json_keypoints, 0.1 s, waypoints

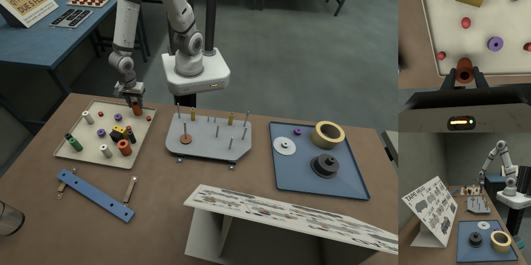R 270 -300 63, 0 0 -100, -36 -93 0, 40. Base. Camera 980 -186 721, -59 16 -79, 24 97 2
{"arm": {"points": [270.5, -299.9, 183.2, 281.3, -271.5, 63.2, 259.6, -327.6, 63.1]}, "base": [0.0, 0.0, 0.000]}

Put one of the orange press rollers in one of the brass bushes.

{"arm": {"points": [282.6, -274.5, 225.7, 292.3, -251.0, 105.8, 273.8, -297.6, 105.6]}, "base": [-0.7, 0.0, 0.000]}
